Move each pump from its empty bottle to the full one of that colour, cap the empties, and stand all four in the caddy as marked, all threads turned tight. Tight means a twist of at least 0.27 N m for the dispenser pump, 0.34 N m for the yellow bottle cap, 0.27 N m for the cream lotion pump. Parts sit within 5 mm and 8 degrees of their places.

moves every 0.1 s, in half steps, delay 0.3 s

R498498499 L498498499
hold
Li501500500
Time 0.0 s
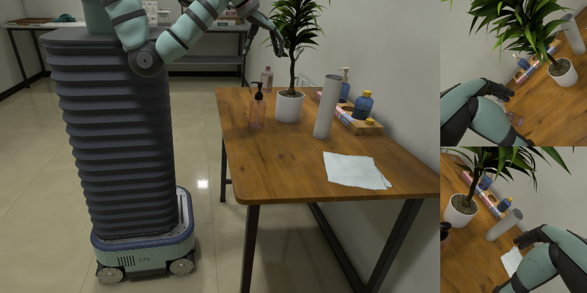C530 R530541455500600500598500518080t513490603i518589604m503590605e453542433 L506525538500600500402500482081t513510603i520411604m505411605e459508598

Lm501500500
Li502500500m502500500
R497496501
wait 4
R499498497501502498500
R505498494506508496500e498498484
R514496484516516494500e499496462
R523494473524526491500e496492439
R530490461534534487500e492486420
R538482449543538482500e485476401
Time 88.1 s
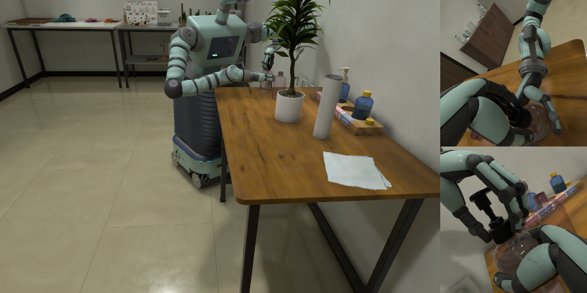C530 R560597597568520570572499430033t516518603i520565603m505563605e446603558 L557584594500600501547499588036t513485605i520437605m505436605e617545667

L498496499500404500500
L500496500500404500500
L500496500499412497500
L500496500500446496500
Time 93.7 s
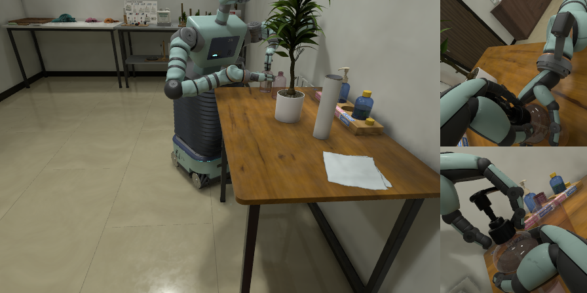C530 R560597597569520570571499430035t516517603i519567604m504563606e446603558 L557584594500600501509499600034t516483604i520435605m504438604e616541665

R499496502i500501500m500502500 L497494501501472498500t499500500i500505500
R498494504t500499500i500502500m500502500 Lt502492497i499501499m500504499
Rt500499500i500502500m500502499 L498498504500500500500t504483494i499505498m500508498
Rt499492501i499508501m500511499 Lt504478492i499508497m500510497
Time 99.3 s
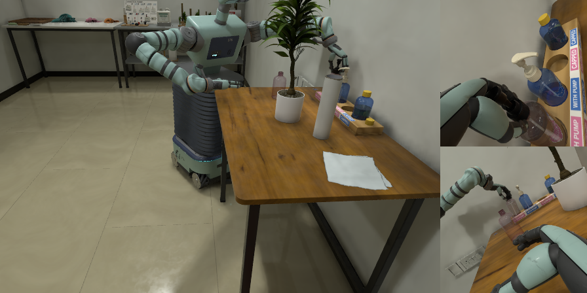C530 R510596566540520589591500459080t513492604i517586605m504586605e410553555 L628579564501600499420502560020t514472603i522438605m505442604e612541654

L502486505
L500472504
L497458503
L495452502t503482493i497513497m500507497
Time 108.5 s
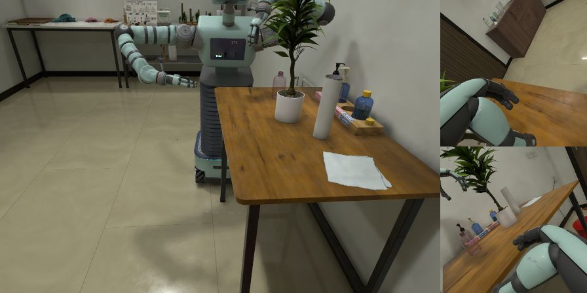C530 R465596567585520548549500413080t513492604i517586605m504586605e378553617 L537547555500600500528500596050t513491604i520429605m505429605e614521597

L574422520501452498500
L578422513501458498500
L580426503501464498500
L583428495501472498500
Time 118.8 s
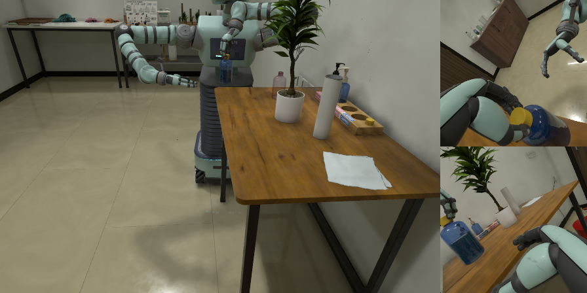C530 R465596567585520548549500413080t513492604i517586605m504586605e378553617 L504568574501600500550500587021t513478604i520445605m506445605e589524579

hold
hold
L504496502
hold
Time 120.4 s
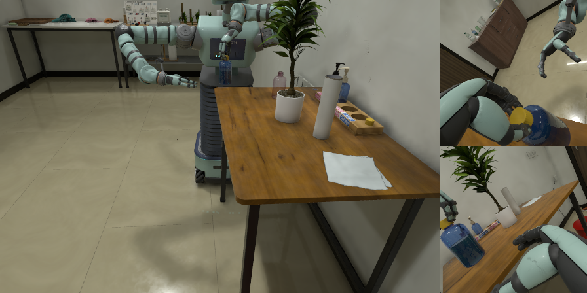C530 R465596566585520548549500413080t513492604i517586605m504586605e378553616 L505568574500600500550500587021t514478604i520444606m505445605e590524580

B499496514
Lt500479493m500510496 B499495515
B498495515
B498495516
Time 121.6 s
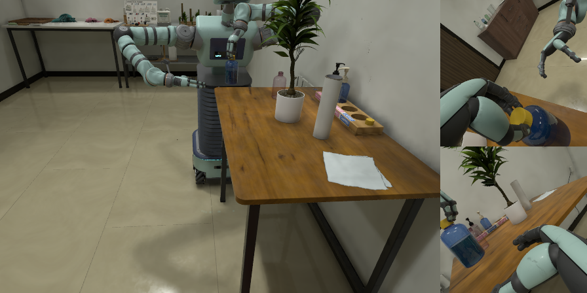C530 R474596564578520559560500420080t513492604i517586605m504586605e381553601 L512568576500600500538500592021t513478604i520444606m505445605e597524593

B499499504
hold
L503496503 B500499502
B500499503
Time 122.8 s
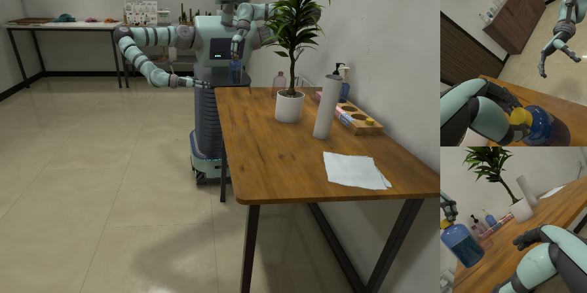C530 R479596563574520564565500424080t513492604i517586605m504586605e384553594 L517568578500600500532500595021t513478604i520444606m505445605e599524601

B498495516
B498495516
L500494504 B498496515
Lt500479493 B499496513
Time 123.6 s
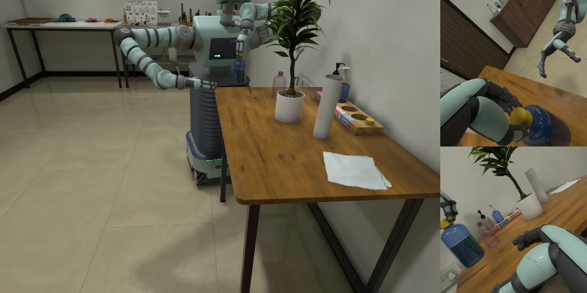C530 R486596562568520571572500431080t513492604i517586605m504586605e388553584 L522568581500600500523500597021t512478604i520445606m505445605e602524611

hold
B500498507
B498494521
B496488537
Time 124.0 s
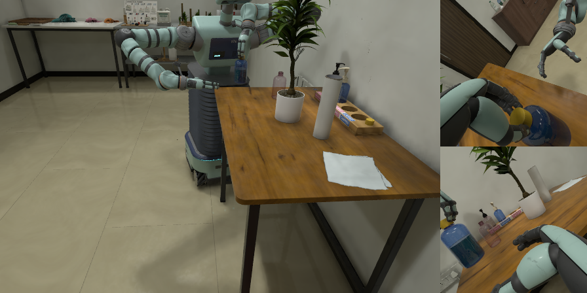C530 R488596562566520572574500432080t513492604i517586605m504586605e389553582 L523568581500600500521500598021t512478604i520445606m505445606e603524613

B495484550
B495481559
B495480562
B495482557
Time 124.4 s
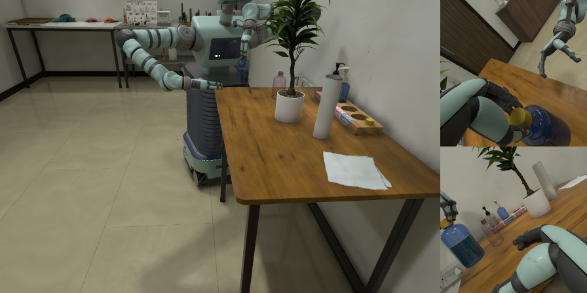C530 R494596562560520577579500439080t513492604i517586605m504586605e395553572 L528568584500600500512500599021t512478604i520445606m505445606e604524624

B496485547
B497490532
B498496514
hold
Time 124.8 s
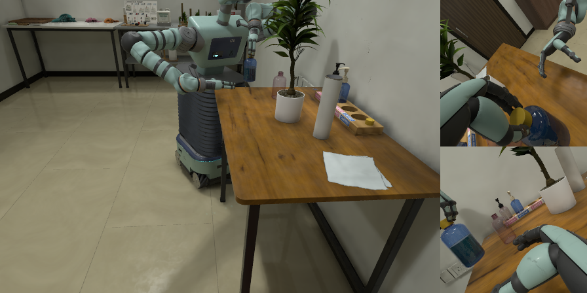C530 R507596563545520587589500454080t513492604i517586605m504586605e408553556 L536568591500600500494500600021t512478604i520445606m505445606e605524644

hold
hold
hold
Lt503480493m500511495
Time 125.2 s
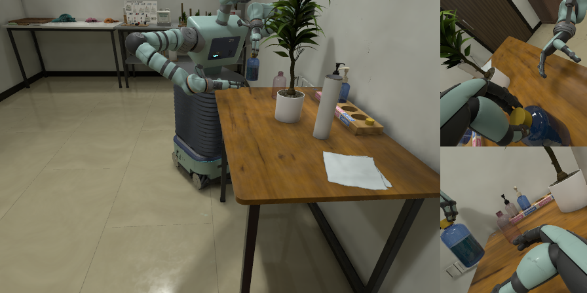C530 R510596564542520589591500458080t513492604i517586605m504586605e410553554 L538568593500600500490500600021t512478604i520445606m505445606e605524647

hold
hold
hold
hold
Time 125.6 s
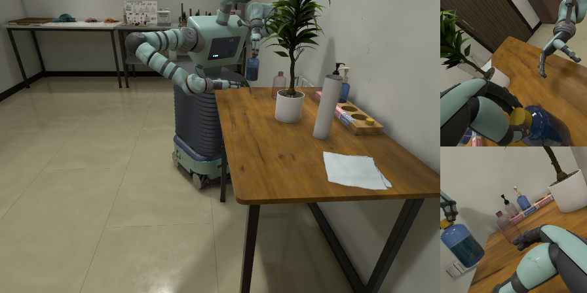C530 R510596564542520589590500457080t513492604i517586605m504586605e410553554 L538568593500600500491500600021t512478604i520445606m505445605e605524647

hold
hold
hold
hold
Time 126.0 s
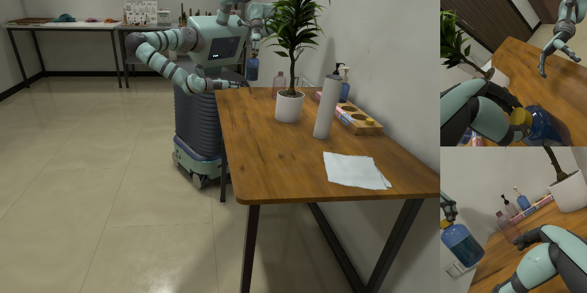C530 R510596564542520589590500457080t513492604i517586605m504586605e410553554 L538568593500600500491500600021t513478604i520445606m505445605e605524647

hold
R500496509500498500500 L483502490
R501496513498496499500 L462510477
R500496511497496501500 L447514466
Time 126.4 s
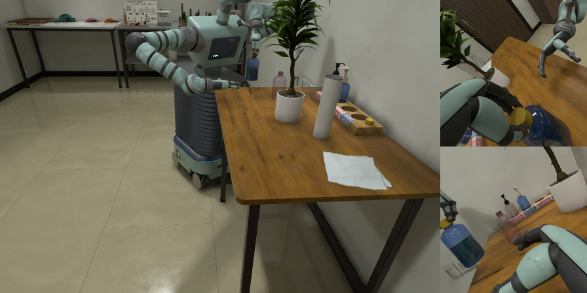C530 R510596564542520589590500457080t513492604i517586605m504586605e410553554 L538568593500600500491500600021t513478604i520445606m505445605e605524647

L443516461500498500500
L442516463
L446516465
L454518471
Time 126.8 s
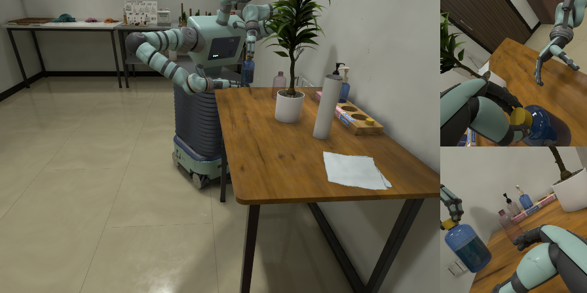C530 R510596566539521589591500460080t513492604i517586605m504586605e410553554 L529572587500600501490499600021t513478604i520445606m505445605e595524635

L462520477
L477524488497500501500t500479494
L490528498e498534484
L499522502e504528491
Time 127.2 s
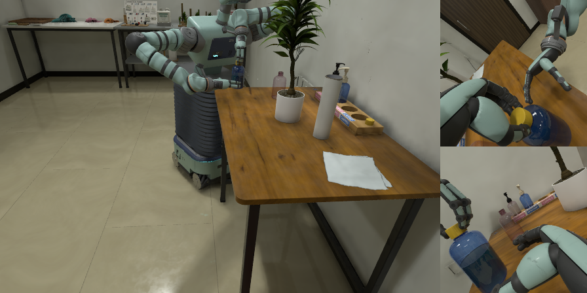C530 R510596566539521589591500460080t513492604i517586605m504586605e410553554 L518576579501600501490499599021t513478604i520445606m505445605e585526626

L501516503t501484496i499508498m500508497e502518495
Lt501494498i500503499m500503499e500514496
L499500502500498500500t501500500i500499500m500499500
Lt501501500i500498500m500499500
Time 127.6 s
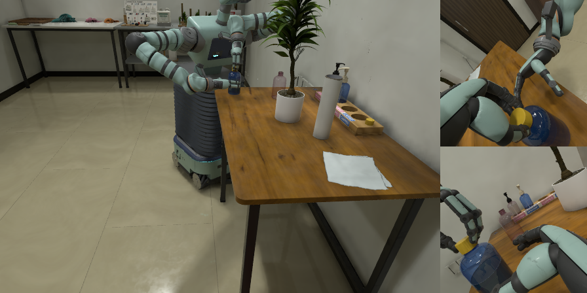C530 R510596566539521589591500460080t513492604i517586605m504586605e410553554 L516583578500600500489500599021t512479605i520445605m505445605e584530624

Lt501501500i500498500m500498500
Lt501502500i500497500m500498500
L500498504t500505500i500494500m500494500
L500496504t500508500i500491500m500490500
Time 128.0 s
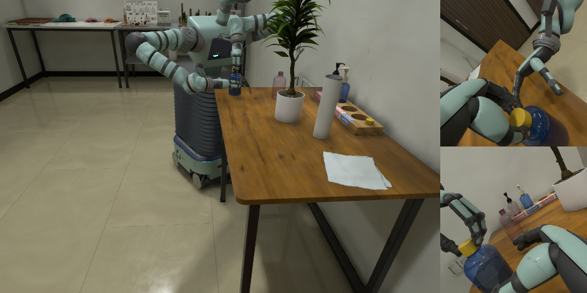C530 R510596566540521589591500460080t513492604i517586605m504586605e410553554 L516583577500600500488500599025t512481605i520443606m505444605e584531623

Lt500506500
hold
Lm501499500
hold
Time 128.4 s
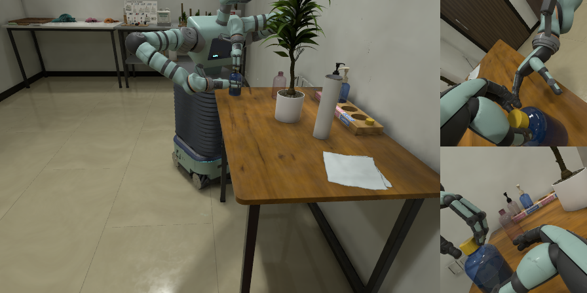C530 R510596566540521589591500460080t513492604i517586605m504586605e410553554 L516583578500600500489500599038t512486605i520436606m505436605e584531624

hold
hold
R501496503
hold
hold
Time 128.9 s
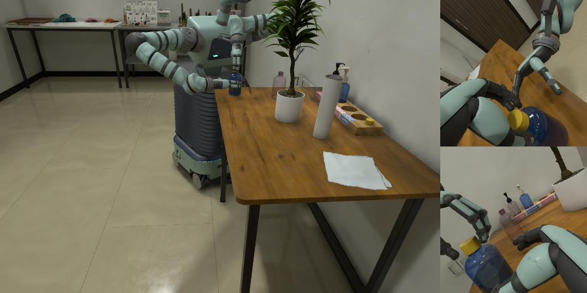C530 R510596566540521589591500460080t513492604i517586605m504586605e410553554 L516583578500600500489500599043t512489605i520433606m506433605e584531624

R513498521 L505496504500522500500t500499500i500501500m500501500
R526498540 L508496506498542495500
R528498550500500500500 L506498507493540473500
R524496550 L495498506485530450500t500499500
R515496546 L486498507481526439500
R513496539t499504500i500496500m500498500 L489500506480526436500
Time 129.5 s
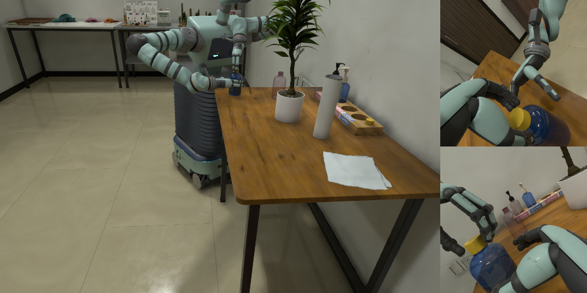C530 R515596573539521589591500460080t513492604i517586605m504586605e412555553 L518583578509600497512502599041t512488605i520434606m506434605e587534624

R515496531t499506500i500493500m500495500 L493502506480526436500
R511496525 L494504508481524439500t500503500i500497500m500497500
R504496515t500505500i501494500m500495500 L494504508481524439500t500504500i500496500m500496500
Rt500505500i501494500m500495500 L494504508482524442500
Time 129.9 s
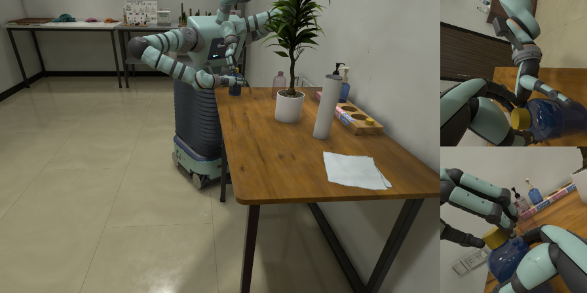C530 R519596581539521589592500460071t513497604i517580605m504582605e414558552 L517584578556579474537505593041t512487605i520434606m506434605e572525620

Rt500506500i500494500m500495500 L496502505488514464500
Rt500505500i500494500m500495500
Rt500505500i500494500m500495500
Rt500505500i500499500m500495500
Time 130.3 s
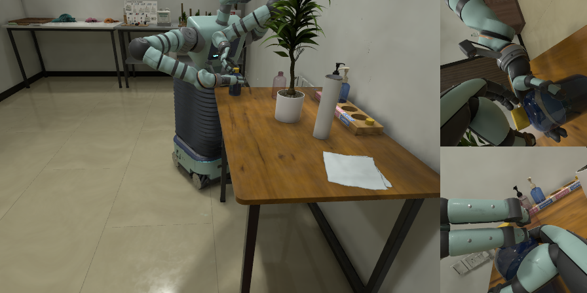C530 R519596582540521589591500460060t513502604i518574605m504577605e414558552 L516584578574553458550500587048t512491605i520431606m506430605e558520618

Rt500505500m500495500 L500496504
Rt500505500m500495500
Rt500505500m500495500
R501498503t500505500m500495500
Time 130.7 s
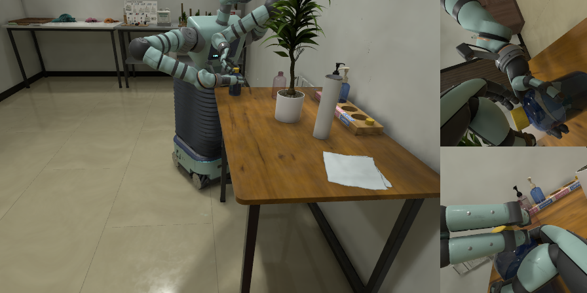C530 R519596582539521589591500460050t513508604i518571605m504571605e414558552 L516584578574553458549500587048t512491605i520430606m506430605e558520618

Rt500499500m500495500
Rt500499500i500498500m500499500
Rt501520496i500486499m500494498
Rt504540487i499474495m500488496
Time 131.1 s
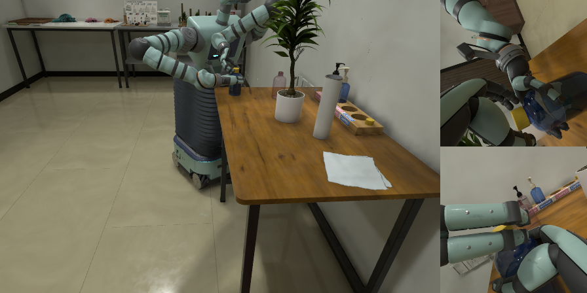C530 R519596582540521589591500460045t513511604i518571605m504566606e414558552 L516584578574553458549500587048t512491605i520430606m506430605e558520618

R501500503t506549477i499467490m500482494
R501504503t505545479i499470491m500482494
R501508503
R501510503
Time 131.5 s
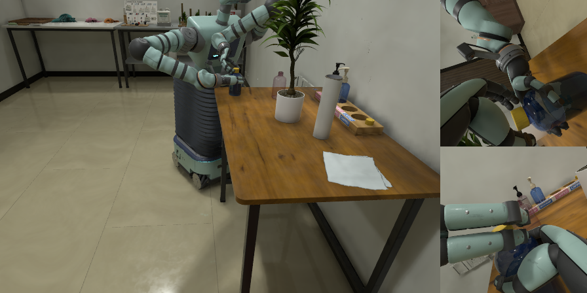C530 R519596583540521589591500460035t513517603i518565604m504565605e414558552 L516584578574553458549500587048t512491605i520430606m506430605e558520618

hold
R502510501
hold
hold
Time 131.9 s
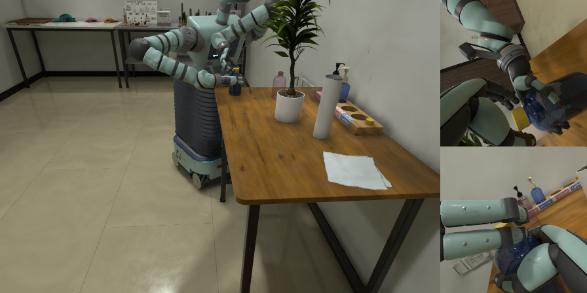C530 R519597583540521589591499460035t515517603i518565603m504564605e414559551 L516584579574553458549500587048t512491605i520430606m506430605e558520618

hold
hold
L503498499
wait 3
L506496507500536500500
L511496509500572500500
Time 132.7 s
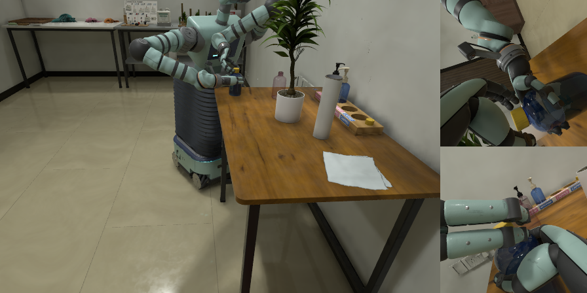C530 R519597583540522589592499460035t515517603i518565603m504564605e414559551 L516584578574553458549500587048t512491605i520430606m506430605e559521618

L517498510500582500500
L516500507500584500500e646538571
R499508502 L513498506500586500500e627520589
L513496506500580500500e598508590
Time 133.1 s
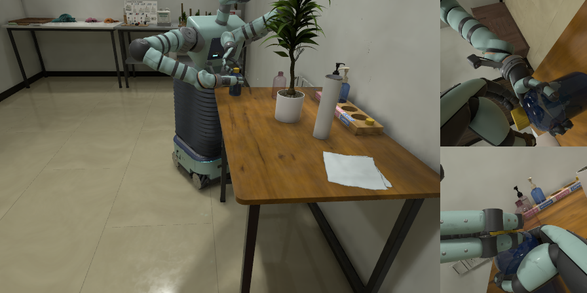C530 R519597583540522589592499460035t516517603i518565603m504564605e414559551 L517584579550553432581500559048t512491605i520430606m506430605e582529623

L509496504499550502500e554502557
L504498502499520502500e519502522
hold
hold
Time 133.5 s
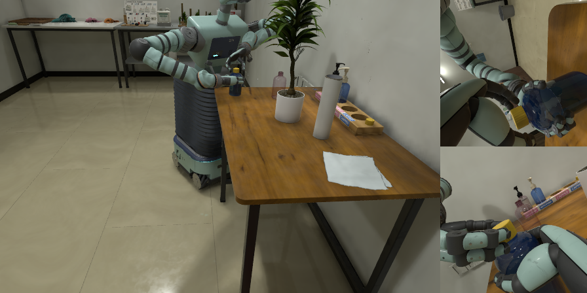C530 R519597583540522589591499460034t515517603i518565603m504564605e414559552 L518584579509553416599500510048t512491605i520430606m506430605e602531638

L498498499500500500500t500496500i500502500m500503500
L496500498t500494500i500505500m500505500
Lm500505500
L500498500t500495500i500505500m500505500
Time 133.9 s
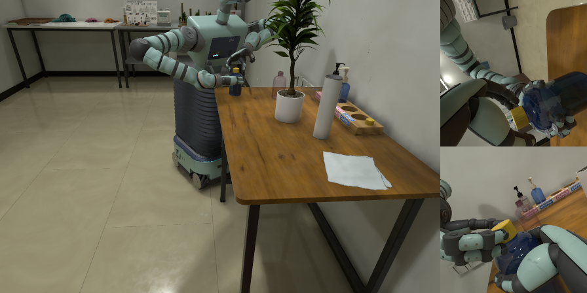C530 R519597583540521589592499460035t515517603i518565603m504564605e414559552 L518584579507553415600500508047t512491605i520431606m506431605e602531639

Lt500496500i500506500m500505500
Lt500496500i500506500m500505500
Lt500496500i500506500m500505500
Lt500496500i500506500m500505500
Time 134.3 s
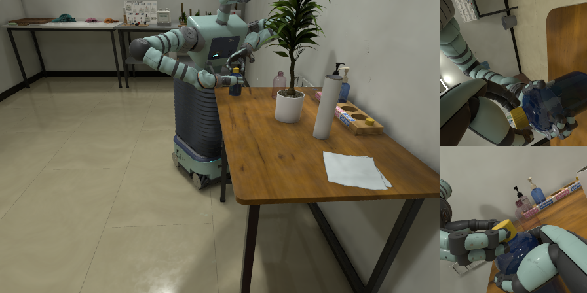C530 R519597583540521589592499460035t515517603i518565603m504564605e414559552 L518584579507553416600500508034t512484605i520437606m506437605e602531638

Lt500495500i500501500m500501500
Lt500495500
Lt500499499i499504499m500502499
Lt502481494i498514496m499512496
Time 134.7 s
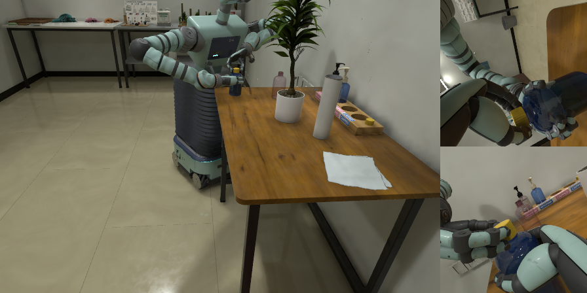C530 R519597583540521589592499460035t515517603i518565603m504564605e414559551 L518584579507553415600500508026t513479605i520441606m506441606e602531638

Lt505463482i497524491m499521490
L500498500500496500500t507453470i496529487m498526486
L497498501500472500500
L496498500500448500500i495528487m497526486
L495498498500438500500
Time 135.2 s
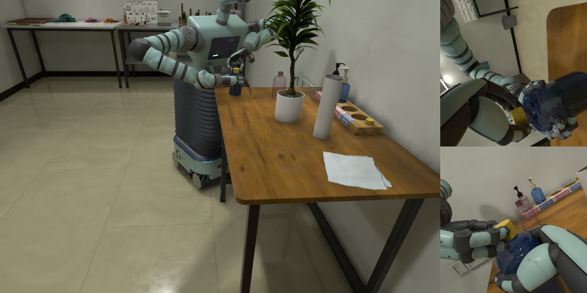C530 R519597583540522589592499460034t515518603i518565603m504564605e414559551 L518584579511553416599500513021t513477604i521443605m507443605e601531638

L495498496498436499500t509454469i495527488e416498434
L495498496499436497500
L498498495499434497500t511452467i495524490m498524488e391480449
L502500490499432497500
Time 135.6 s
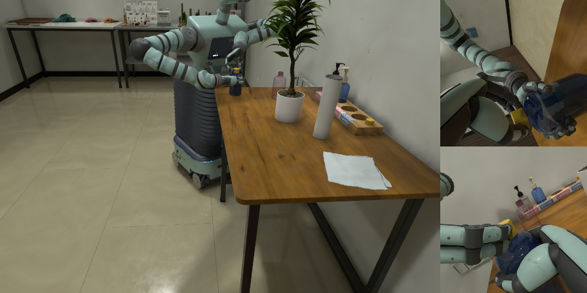C530 R519597583539521590592499461034t515518603i518566603m504564605e415559551 L517584579541554427587501550021t510478604i521446604m506444604e587532625

L503500488499438497500
L506500492499460497500t509457470m499525487
Lt505462474m499523488
Lt505465479i496517492m499521490
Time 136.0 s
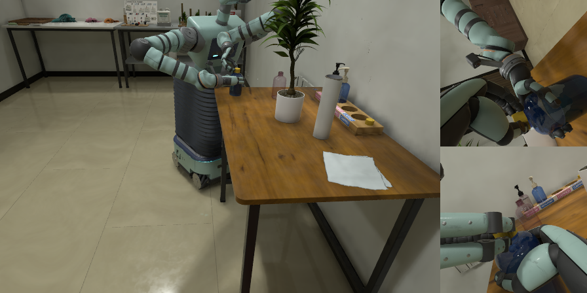C530 R520596582538521590592500461034t516519602i518567603m504565605e415559551 L516584579571554453555500584012t514471602i521450604m505444604e564526617

Lt504468483i496514494m499518492
L513502495500504500500t502472486i496511495m498516493
L516504498503536499500t501477489i496509496m497513494
L520502500502564501500t502480492i497508497m498512495e628552527
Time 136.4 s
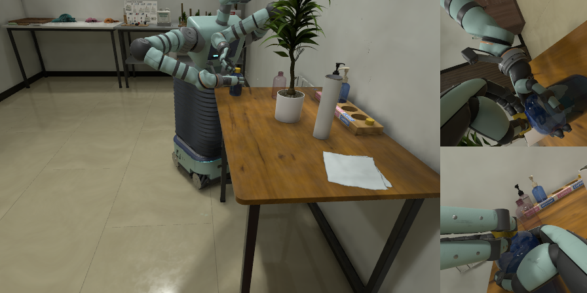C530 R520596582538522590592500461034t516519602i518567603m504565605e415559551 L515584579573553457550501587011t515472603i522451604m508445604e560524617

L518502499500546500500t500488496i498502499m499506497e596536525
L513502495498518499500t498506501i500491501m500495500
Lt497519502i501483501m500487500
Lt497522502i500482501m500488500
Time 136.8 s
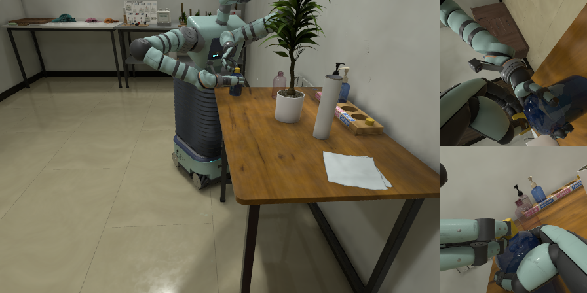C530 R520596582538522590592500461034t517519602i518567603m504565605e415559551 L517584580556553437575500567012t515471602i520449604m505444605e577531620

Lt497520501i500486500m500490500
Lt499508500i500495500m500497500
Lt500501500i500500499
L499498502500506500500t500498500i500502500
